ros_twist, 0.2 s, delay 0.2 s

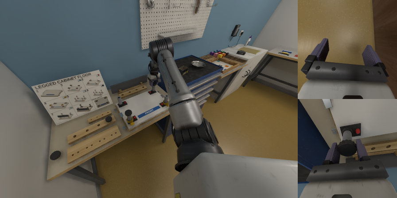R 189 -828 965, 0 0 -100, 81 59 0, 46. L 75 360 392, -31 44 -84, 93 31 -19, 94. Base. Head -85 44. Camera 167 -82 1491, 6 -72 -69, -100 -9 0

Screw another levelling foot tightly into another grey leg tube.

right_twist: {linear: {x: 0.000, y: 0.000, z: 0.000}, angular: {x: 0.00, y: 0.00, z: 0.00}}
right_gripper: {position: 0.057}
left_twist: {linear: {x: 0.000, y: 0.000, z: 0.000}, angular: {x: 0.00, y: 0.00, z: 0.00}}
left_gripper: {position: 0.094}
cmd_vel: {linear: {x: 0.000, y: 0.000}, angular: {z: 0.00}}
head: {pan: 0.00, tilt: 0.00}
